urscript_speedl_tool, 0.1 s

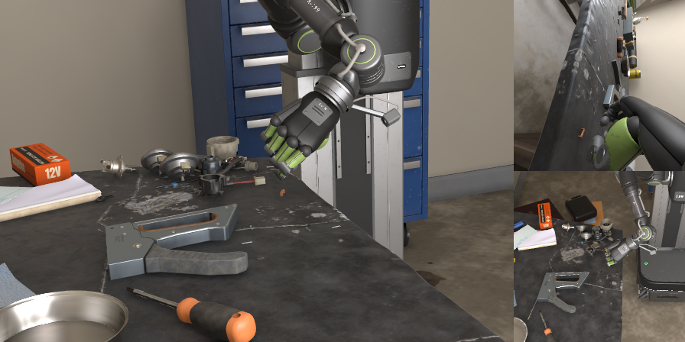R 19 392 1255, -55 80 25, -41 0 -91, 11, tips 19 32 97, 21 69 97, 6 50 71, -12 46 64, -26 44 59. Camera 429, -2 30 96, 100 5 0

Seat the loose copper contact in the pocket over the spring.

speedl(in_tool([-0.005, -0.002, 0.000, 0.00, 0.65, 0.00]), a=5)
rq_move(222)
set_thumb([0.000, 0.000, 0.000])
set_index([0.000, 0.000, 0.000])
set_middle([0.000, 0.000, 0.000])
set_ring([0.000, 0.000, 0.000])
set_little([0.000, 0.000, 0.000])
